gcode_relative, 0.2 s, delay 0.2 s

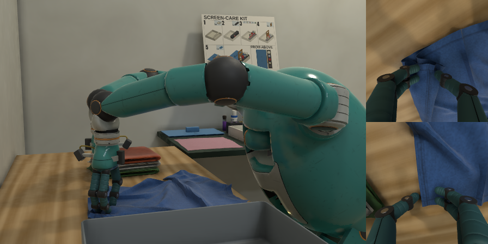R 593 -73 18, 0 0 -100, 23 97 0, 30, tips 0 -24 145, 12 23 146, -12 23 146. L 603 117 25, 1 0 -100, -57 -82 -1, 29, tips 0 24 146, 12 -22 146, -12 -23 146. Base. Camera 711 1057 357, -30 -94 -14, -95 30 0

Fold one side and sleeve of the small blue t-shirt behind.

T1 G91 G1 X0.0 Y0.0 Z0.0 A0.0 B0.0 C0.0 S17.5
T1 M100 (thumb) 0.0 3.8 0.0
T1 M100 (index) 0.0 -2.3 -0.1
T1 M100 (middle) 0.0 -1.9 0.0
T2 G91 G1 X0.0 Y0.0 Z0.0 A0.0 B0.0 C0.0 S16.1
T2 M100 (thumb) 0.0 -2.3 0.4
T2 M100 (index) 0.0 3.5 0.0
T2 M100 (middle) 0.0 2.0 0.0
